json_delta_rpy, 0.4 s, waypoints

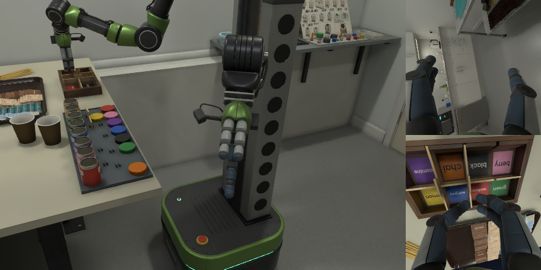R 518 -441 836, -1 17 -99, -3 99 17, 10, tips 0 -14 145, 12 13 146, -12 13 146. L 323 599 953, 48 75 -45, -25 -38 -89, 126, tips 0 75 145, 12 -74 147, -12 -74 147. Base. Camera 573 1020 1306, -36 -79 -50, -91 41 3

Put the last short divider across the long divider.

{"right": {"position": {"x": -3.8, "y": 44.2, "z": 36.9}, "rotation": {"roll": -1.3, "pitch": -0.9, "yaw": 13.9}, "grip": 0.09, "thumb": {"thumb_x": 0.0, "thumb_y": -1.0, "thumb_z": 0.0}, "index": {"index_x": 0.0, "index_y": -0.5, "index_z": -0.1}, "middle": {"middle_x": 0.0, "middle_y": -0.6, "middle_z": 0.0}}, "left": {"position": {"x": 0.1, "y": -0.1, "z": 0.0}, "rotation": {"roll": -0.1, "pitch": 0.0, "yaw": 0.0}}, "base": {"forward": 0.0, "left": -0.2, "turn_left": 0.0}}
